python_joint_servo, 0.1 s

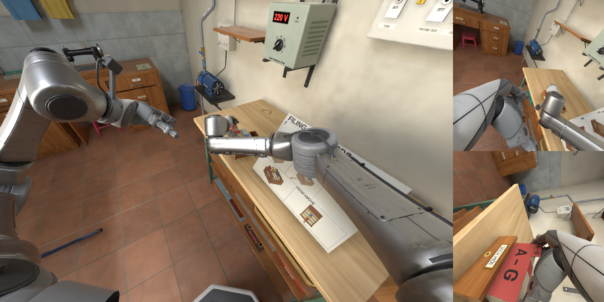R joints 80 8 -91 63 26 -79 51, 789 56 895, 32 -63 -71, 91 40 6, 104, tips 8 -17 130, 25 120 130, 6 118 131, -11 115 131. L joints 32 63 6 130 -105 92 -74, 498 224 1120, 21 -75 -62, -80 -50 34, 104, tips 9 10 133, 25 -112 135, 6 -113 135, -11 -113 131. Torso joints 692. Base. Camera 138 15 1395, 71 11 -69, 15 -99 0
right.servo_j([1.399, 0.136, -1.585, 1.098, 0.456, -1.381, 0.890])
right.gripper.move(0.104)
right.move_thumb(0.008, -0.017, 0.130)
right.move_index(0.025, 0.120, 0.130)
right.move_middle(0.006, 0.118, 0.131)
right.move_ring(-0.011, 0.115, 0.131)
left.servo_j([0.560, 1.106, 0.105, 2.274, -1.837, 1.607, -1.283])
left.gripper.move(0.104)
left.move_thumb(0.009, 0.010, 0.133)
left.move_index(0.025, -0.112, 0.135)
left.move_middle(0.006, -0.113, 0.135)
left.move_ring(-0.011, -0.113, 0.131)
torso.move(0.692)
base.move(0.000, 0.000, 0.000)

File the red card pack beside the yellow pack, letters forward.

right.servo_j([1.403, 0.120, -1.582, 1.066, 0.484, -1.373, 0.857])
right.move_thumb(0.010, 0.009, 0.136)
right.move_index(0.023, 0.106, 0.135)
right.move_middle(0.006, 0.110, 0.133)
